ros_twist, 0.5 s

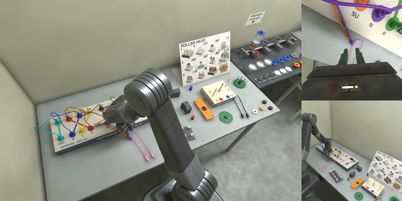R 483 30 86, -12 -3 -99, 33 -94 -1, 24. Base. Camera 58 265 1009, 45 -40 -80, -61 -79 5

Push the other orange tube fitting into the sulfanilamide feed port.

twist: {linear: {x: -0.006, y: 0.002, z: -0.015}, angular: {x: -0.01, y: 0.01, z: -0.02}}
gripper: {position: 0.024}
cmd_vel: {linear: {x: 0.000, y: 0.000}, angular: {z: 0.000}}
